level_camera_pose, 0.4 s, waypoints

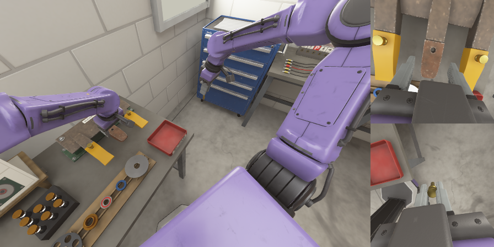R 92 417 519, -14 98 10, 59 0 81, 18. L -316 488 352, -29 94 18, 52 0 85, 68. Base. Camera 1431, 0 79 61, 100 0 0
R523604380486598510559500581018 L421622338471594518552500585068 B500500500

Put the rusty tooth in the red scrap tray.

R523604380486598510559500581000 L418634340470594518552500585068
